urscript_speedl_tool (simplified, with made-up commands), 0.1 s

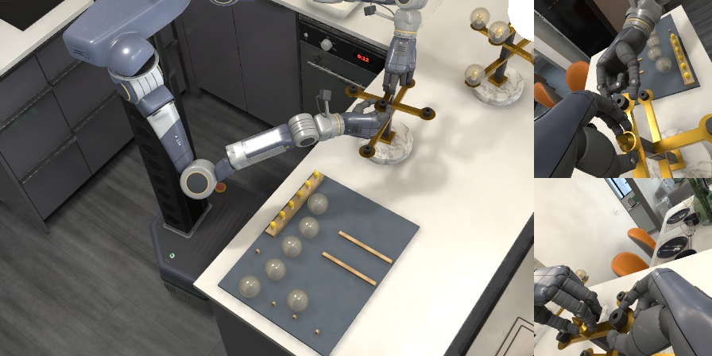R 201 1360 1229, 54 25 80, 83 0 -56, 17, tips 15 24 124, 15 69 125, 6 44 74, -10 41 66, -22 40 59. L 238 1352 1298, -1 100 0, 28 0 96, 26, tips 15 -27 124, 24 -67 125, 7 -67 125, -10 -40 66, -22 -39 60. Base. Camera 1614, -6 80 59, 100 8 0

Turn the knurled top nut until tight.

right: speedl(in_tool([0.000, 0.000, 0.000, 0.00, 0.00, 0.00]), a=5)
right: rq_move(210)
right: set_thumb([0.000, 0.000, 0.000])
right: set_index([0.000, 0.000, 0.000])
right: set_middle([0.000, 0.000, 0.000])
right: set_ring([0.000, 0.000, 0.000])
right: set_little([0.000, 0.000, 0.000])
left: speedl(in_tool([0.000, 0.000, 0.000, 0.00, 0.00, 0.00]), a=5)
left: rq_move(189)
left: set_thumb([0.000, 0.000, 0.000])
left: set_index([0.000, 0.013, 0.000])
left: set_middle([0.000, 0.023, 0.003])
left: set_ring([0.000, 0.000, 0.000])
left: set_little([0.000, 0.000, 0.000])
set_base([0.000, 0.000, 0.00])
